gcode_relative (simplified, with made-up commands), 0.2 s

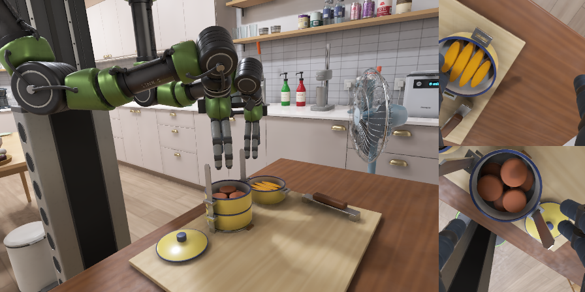R 431 135 194, 2 -1 -100, 70 -71 2, 96, tips 0 -57 147, 12 56 147, -12 56 148. L 367 369 143, 0 0 -100, -43 90 0, 126, tips 0 75 146, 12 -74 147, -12 -74 147. Base. Camera 831 -320 383, -64 72 -27, 76 65 -6

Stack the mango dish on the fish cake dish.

T1 G91 G1 X-4.4 Y-34.2 Z-0.3 A0.2 B0.5 C-1.9 S93.8
T1 M100 (thumb) 0.0 1.6 0.0
